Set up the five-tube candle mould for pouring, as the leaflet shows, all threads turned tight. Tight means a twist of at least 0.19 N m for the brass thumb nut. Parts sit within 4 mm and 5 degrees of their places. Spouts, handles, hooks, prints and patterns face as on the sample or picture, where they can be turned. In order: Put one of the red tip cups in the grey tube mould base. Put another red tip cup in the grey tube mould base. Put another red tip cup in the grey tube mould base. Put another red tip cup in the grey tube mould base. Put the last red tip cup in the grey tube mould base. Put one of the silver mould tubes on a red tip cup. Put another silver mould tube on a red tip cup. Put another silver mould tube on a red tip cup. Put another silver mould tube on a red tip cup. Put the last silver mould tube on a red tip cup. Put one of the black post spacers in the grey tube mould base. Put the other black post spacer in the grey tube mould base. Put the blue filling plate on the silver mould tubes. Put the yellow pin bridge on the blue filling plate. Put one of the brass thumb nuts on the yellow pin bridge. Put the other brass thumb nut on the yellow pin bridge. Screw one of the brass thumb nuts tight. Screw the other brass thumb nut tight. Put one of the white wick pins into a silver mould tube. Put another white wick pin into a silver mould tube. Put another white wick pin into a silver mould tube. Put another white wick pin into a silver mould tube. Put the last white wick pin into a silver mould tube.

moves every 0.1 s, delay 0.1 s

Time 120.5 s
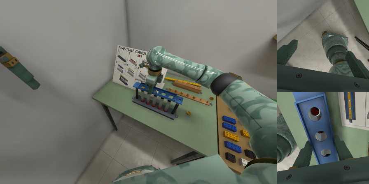C548 R522604345500600500550500587048e584560311 L415546291500600500598500521110e372509236

R500505499
hold
hold
R501499500
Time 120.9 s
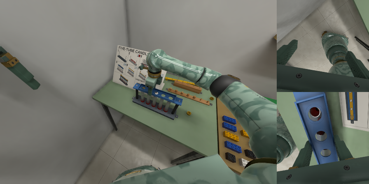C548 R522607345500600500550500587048e584562310 L415546291500600500598500521110e372509236

R501500500
R500503499
R500507499
R500509499
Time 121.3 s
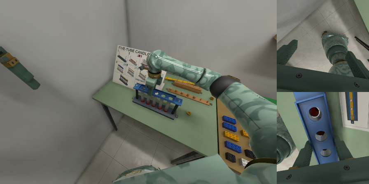C548 R522608345500600500550500587048e584563310 L415546291500600500598500521110e372509236

R500509500
R500509499
R501507499
R501503500
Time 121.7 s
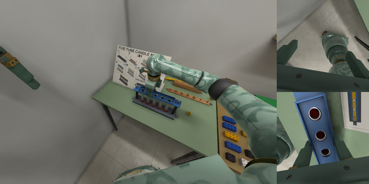C548 R522612345500600500550500587048e584565309 L415546291500600500598500521110e372509236

R501501500
hold
hold
R500500499500500499510
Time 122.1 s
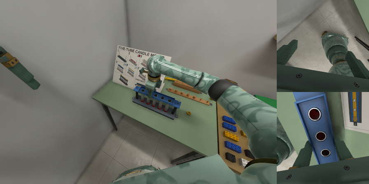C548 R522613345500600500550500587048e584566309 L415546291500600500598500521110e372509236

R500500499500500499507
hold
hold
R501499500
R501494500
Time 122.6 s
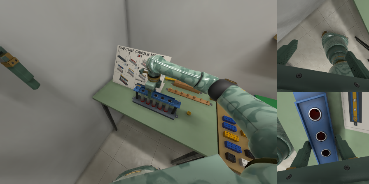C548 R522613345500600500550500587055e584566309 L415546291500600500598500521110e372509236

R500486500
R500478500
R500473500
R500472499
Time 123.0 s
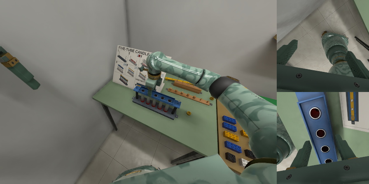C548 R522608345501600500550500587055e584563310 L415546291500600500598500521110e372509236

R500476499
R500482500
R500488500
R500494500
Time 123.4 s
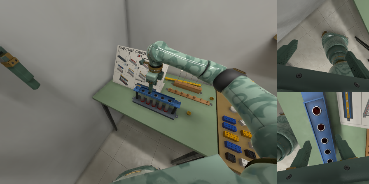C548 R522598345501600500550499587055e585556312 L415546291500600500598500521110e372509236

hold
hold
hold
B501497504
B504490517
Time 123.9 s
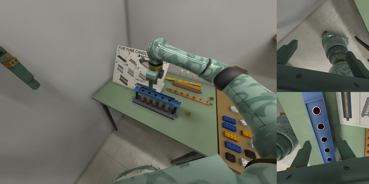C548 R522596345501600500550500587055e585554313 L415546291500600500598500521110e372509236

B508479534
B512469549
B516462560
R501500500 B518458566
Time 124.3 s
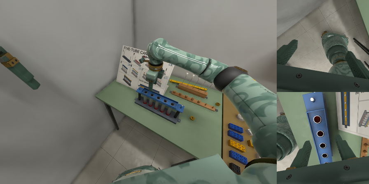C548 R522596345501600500550499587055e585555312 L415546291500600500598500521110e372509236

B517459566
B515463559
B512470548
B508480532
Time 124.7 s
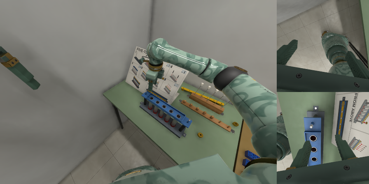C548 R522597345501600500550500587055e584554314 L415546291500600500598500521110e373509235

B503491515
hold
hold
hold
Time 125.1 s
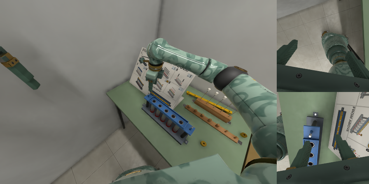C548 R522597345501600500550500587055e584554312 L415546291500600500598500521110e372509236

hold
R507498494
R514494487500501500500
R523490478500502500500
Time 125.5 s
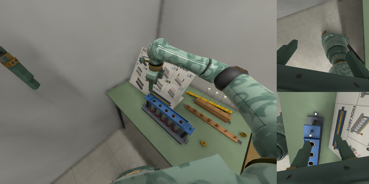C548 R523596344501600500550500587055e586554312 L415546291500600500598500521110e372509236

R532489472500503500500
R539488470500503500500
R544487472499503500500
R548488480499503500500
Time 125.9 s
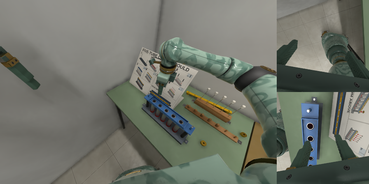C548 R536592334501600501553499585055e601550306 L415546291500600500598500521110e372509236

R552490490499503500500
R554493500499504500500e534496468
R554494507499504500500
R553495511499503500500
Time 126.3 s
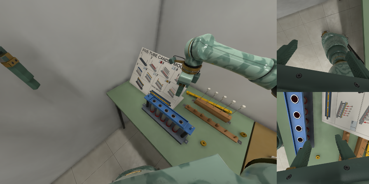C548 R560588329500600500558500582055e620546289 L415546291500600500598500521110e372509236

R553495513499503500500
R553496513500503500500
R552496513500503499500
R552495513500503499500
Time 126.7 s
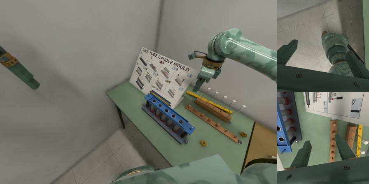C548 R583586335500600500561500579055e628543279 L415546291500600500598500521110e372509236

R552495513500503500500
R552496513500503500500
R552496513500503499500
R552497513500503499500
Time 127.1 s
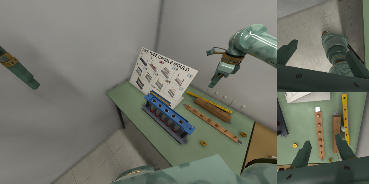C548 R602584340499600500564501577055e630542275 L415546291500600500598500521110e372509236

R551500513500504499500
R548511512501504500500
R543524510501504500500
R533537506500504499500
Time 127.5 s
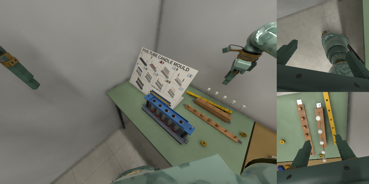C548 R624585345499600500568501573055e630542275 L415546291500600500598500521110e372509236

R522546504500503499500
R514551502500503499500
R510551500501503499500
R507545500501503499500
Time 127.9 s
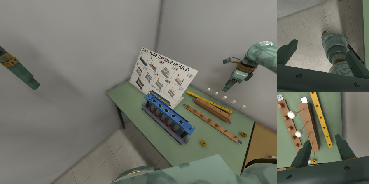C548 R636606347500600499572501569055e629548276 L415546291500600500598500521110e372509236

R506537500
R504526500500501500500
R502517499500501500500
R501508499
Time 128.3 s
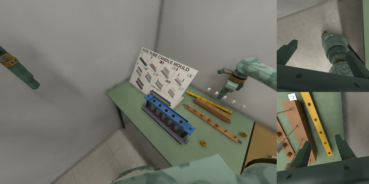C548 R638619347500600499574501568055e627552277 L415546291500600500598500521110e372509236

hold
hold
hold
hold
R500505507501501500525
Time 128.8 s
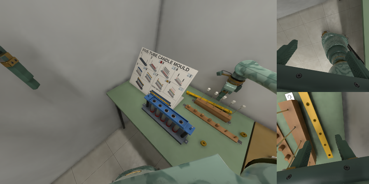C548 R639621347500600500574500567055e627553277 L415546291500600500598500521110e372509236

R500511512
R498522511500501500500
R497530506
R498531502
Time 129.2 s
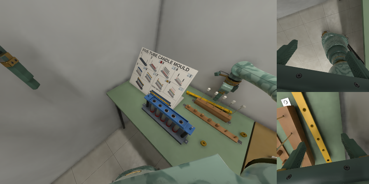C548 R639627351500600500575500566080e623557282 L415546291500600500598500521110e372509236

R499525501
R500519500
R500515500
R500508500
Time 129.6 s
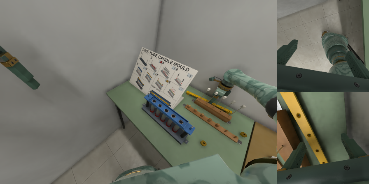C548 R638638352500600500575500566080e619562285 L415546291500600500598500521110e372509236

hold
hold
hold
R500499499500500500460
R500500499500500500460
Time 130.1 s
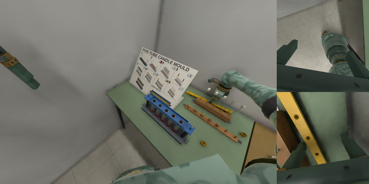C548 R638640352500600500575500566080e618563286 L415546291500600500598500521110e372509236

R500500499500500500460
R500500500500500500473
hold
R500499500
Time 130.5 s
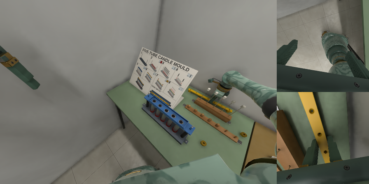C548 R638640352500600500575500566019e618563286 L415546291500600500598500521110e372509236

hold
hold
R500490500
R500479500
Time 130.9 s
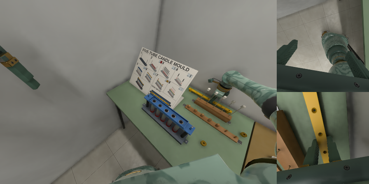C548 R638640352500600500575500566019e618563286 L415546291500600500598500521110e372509236

R500465500e512480493
R501455500
R501448499
R500445499
